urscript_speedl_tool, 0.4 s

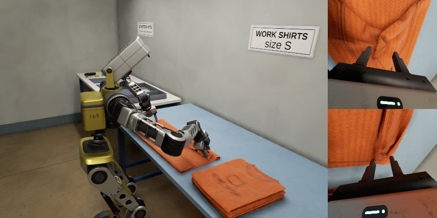R 254 672 1170, 46 84 29, 32 -46 83, 40. L -68 667 1535, 28 95 15, 91 -31 28, 60. Base. Camera 724, 1 34 94, 100 -2 0

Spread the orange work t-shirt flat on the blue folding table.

speedl(in_tool([-0.012, 0.043, -0.034, 0.19, 0.25, -0.41]), a=5) # right
rq_move(162) # right
speedl(in_tool([-0.003, 0.042, -0.034, 0.12, -0.11, 0.53]), a=5) # left
rq_move(115) # left
set_base([0.000, 0.000, 0.000])
